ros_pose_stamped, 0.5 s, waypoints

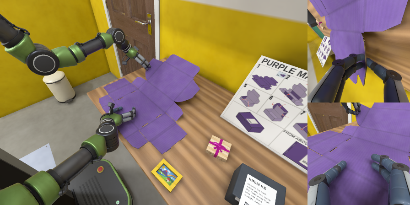R 426 16 839, 83 41 -38, 49 -86 13, 59, tips 0 -38 146, 12 38 146, -12 38 147. L 671 153 920, 36 -72 -60, 39 70 -60, 0, tips 0 21 144, 12 6 143, -12 5 144. Base. Camera 247 -448 1371, 42 56 -71, 78 -63 -3
right_pose: {position: {x: 0.4262, y: 0.0161, z: 0.8395}, orientation: {x: -0.793, y: -0.247, z: -0.550, w: 0.087}}
right_gripper: {position: 0.0588}
right_thumb: {thumb_x: 0.0000, thumb_y: -0.0381, thumb_z: 0.1456}
right_index: {index_x: 0.0115, index_y: 0.0376, index_z: 0.1464}
right_middle: {middle_x: -0.0115, middle_y: 0.0380, middle_z: 0.1468}
left_pose: {position: {x: 0.6708, y: 0.1527, z: 0.9200}, orientation: {x: 0.115, y: 0.886, z: -0.372, w: 0.253}}
left_gripper: {position: 0.0000}
left_thumb: {thumb_x: 0.0000, thumb_y: 0.0213, thumb_z: 0.1441}
left_index: {index_x: 0.0115, index_y: 0.0059, index_z: 0.1427}
left_middle: {middle_x: -0.0115, middle_y: 0.0054, middle_z: 0.1444}
base: {forward: 0.0000, left: 0.0000, turn_left: 0.000}

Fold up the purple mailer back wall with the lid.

right_pose: {position: {x: 0.4258, y: 0.0156, z: 0.8304}, orientation: {x: -0.795, y: -0.255, z: -0.545, w: 0.074}}
right_gripper: {position: 0.0698}
right_thumb: {thumb_x: 0.0000, thumb_y: -0.0486, thumb_z: 0.1466}
right_index: {index_x: 0.0115, index_y: 0.0380, index_z: 0.1464}
right_middle: {middle_x: -0.0115, middle_y: 0.0392, middle_z: 0.1468}
left_pose: {position: {x: 0.6824, y: 0.1511, z: 0.9080}, orientation: {x: 0.077, y: 0.895, z: -0.367, w: 0.240}}
left_thumb: {thumb_x: 0.0000, thumb_y: 0.0113, thumb_z: 0.1407}
left_index: {index_x: 0.0115, index_y: 0.0109, index_z: 0.1408}
left_middle: {middle_x: -0.0115, middle_y: 0.0082, middle_z: 0.1422}
base: {forward: 0.0000, left: -0.0001, turn_left: -0.001}
